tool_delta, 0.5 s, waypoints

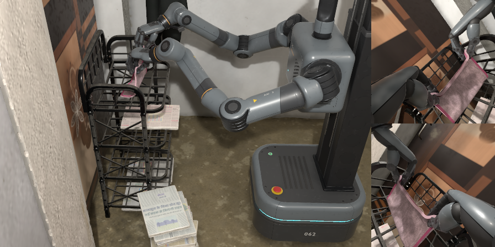R -195 819 1641, -38 91 -16, -84 -41 -36, 0, tips 15 38 124, 24 52 125, 6 50 126, -13 48 121. L -205 821 1477, -37 91 19, 80 42 -44, 0, tips 16 -36 124, 24 -51 125, 6 -51 126, -13 -47 121. Camera 1544, -1 59 80, 100 1 0

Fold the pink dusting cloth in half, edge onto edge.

R532422515501498504500t507540478i498477488m500486492r500500500 L534583515499498496500t506461479i498524488m500514493r500500500
